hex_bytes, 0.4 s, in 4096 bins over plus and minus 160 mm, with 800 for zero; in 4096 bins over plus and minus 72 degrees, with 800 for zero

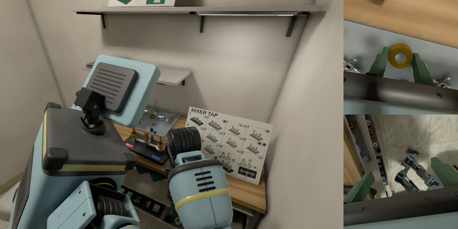R 33 470 313, 0 100 0, -30 0 -95, 110. L -250 637 981, 0 100 0, -92 0 40, 43. Base. Camera 687, 1 51 86, 100 -1 0

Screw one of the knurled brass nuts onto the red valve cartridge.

80080080080080080000082C7E37CC8018017E4AD5800800800
